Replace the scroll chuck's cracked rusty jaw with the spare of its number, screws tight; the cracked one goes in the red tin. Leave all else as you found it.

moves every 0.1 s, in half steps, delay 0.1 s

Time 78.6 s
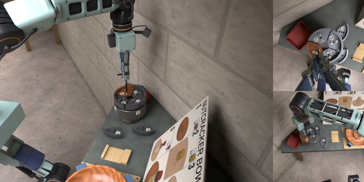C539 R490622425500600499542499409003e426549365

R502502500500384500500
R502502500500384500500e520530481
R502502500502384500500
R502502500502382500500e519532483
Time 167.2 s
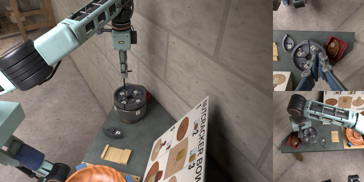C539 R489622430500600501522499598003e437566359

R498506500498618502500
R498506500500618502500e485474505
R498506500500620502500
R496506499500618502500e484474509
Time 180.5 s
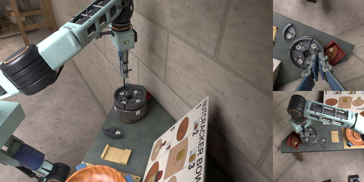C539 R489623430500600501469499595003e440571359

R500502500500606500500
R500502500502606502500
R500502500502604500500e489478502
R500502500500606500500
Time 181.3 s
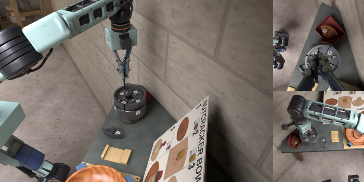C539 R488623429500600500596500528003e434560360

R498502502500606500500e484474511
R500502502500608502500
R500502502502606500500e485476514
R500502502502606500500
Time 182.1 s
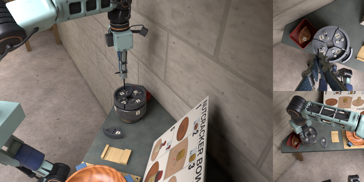C539 R488623430500600500523500403003e426549367

R502504502502606500500e484480520
R502504502500602500500
R502502502500578500500
R500502502500554500500
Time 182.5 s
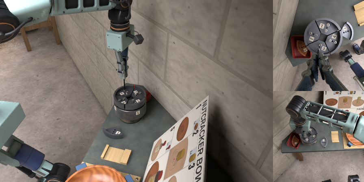C539 R488623430500600500444500417003e422543372

R500502502502542500500
R500502502502542500500e495496503
R500502502500542500500
R502502502500540500500
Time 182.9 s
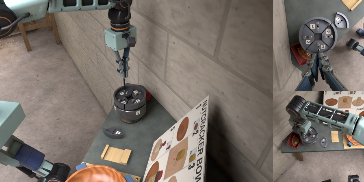C539 R488623430500600500421500439003e420542374

R502502500502540500500
R500502500502540500500
R500502500500530500500
R500502502500520500500
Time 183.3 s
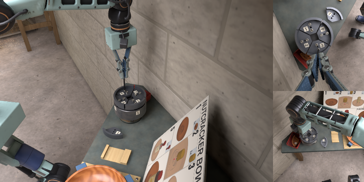C539 R488623430500600501408501461003e419541376

R500502500500516500500
R500502500500516500500
R500502500500514500500e504504499
R500502500500514500500
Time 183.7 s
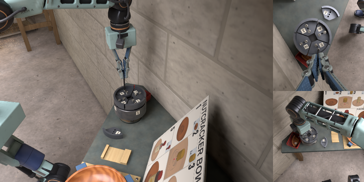C539 R488623430501600500404501472003e419541376

R500500500500498500500
hold
R500500500500498500500
hold
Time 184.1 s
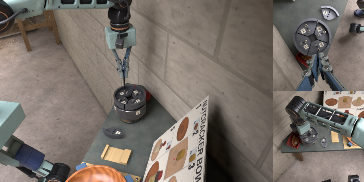C539 R488623430501600500404501472003e419541376

hold
R500500500500484500500
R500498500500468502500
R500488498500470502500
R500480498500474500500
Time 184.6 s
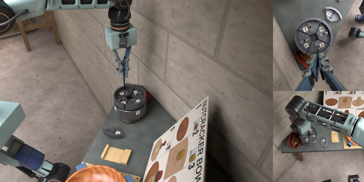C539 R488622430500600500410500456003e419541375

R500484498500446500500
R501496496500410500500
R503502494500394500500e516516477
R501500494500390500500
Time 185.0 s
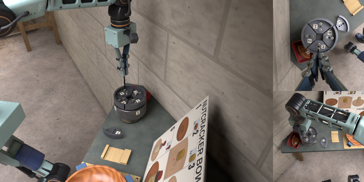C539 R488620430500600500441500419003e420542374

R501500494498390500500e519520475
R501500496500392500500
R503502494500390500500
R503502494500390500500e518526479
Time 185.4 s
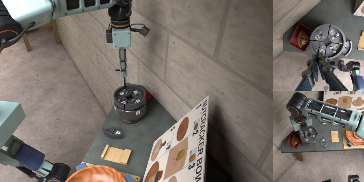C539 R488620428500600500530500405003e425547367

R503500496498390500500
R505500495500390500500e520528481
R503500496500392500500
R503500494500390500500e520528481
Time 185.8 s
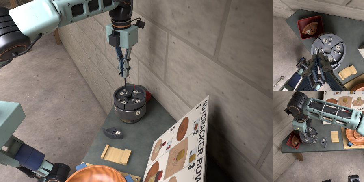C539 R489620427500600500591500459003e429553363

R503500496500390500500
R505502497500390500500e519528487
R505500497498392498500
R505500497498390498500e516528491
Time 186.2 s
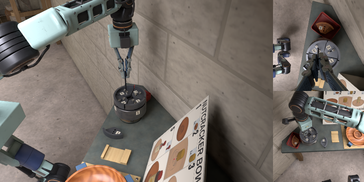C539 R490620427500600500596500529003e432558361

R502500498500388500500
R505502497500388500500e518530493
R502500498500390500500
R502500498500390500500e513526494
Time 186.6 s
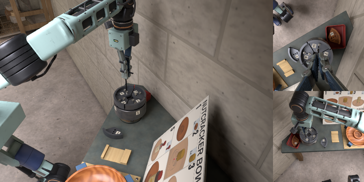C539 R491620426500600500532500595003e436565358

R500500498500392500500
R500502498498396500500e513524498
R500502500498426500500
R500502502500462500500
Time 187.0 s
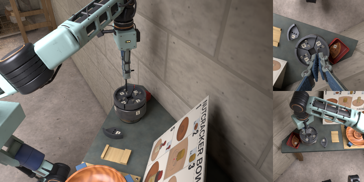C539 R491620426500600500462500593003e439570358

R500502500
R500504500500496500500
R500508500
R500510500
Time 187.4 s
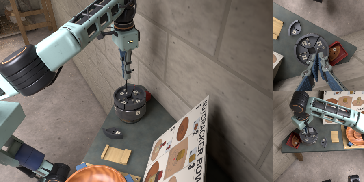C539 R491621426500600500456500590003e439570358

R500508500
hold
hold
R500502498502546500500
R500502498502592500500e491484496
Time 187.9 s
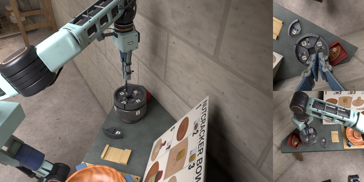C539 R491622426500600500456500590003e439571357

R500502498500608500500
R500502500500610502500e489478504
R500502500500612502500
R498502500500610500500e487478504
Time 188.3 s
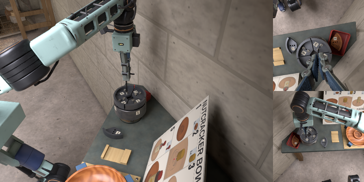C539 R491622425500600500540500592003e436565358

R498502500500608500500
R498502500500608500500
R498502502500610502500e484474509
R498502502500610500500
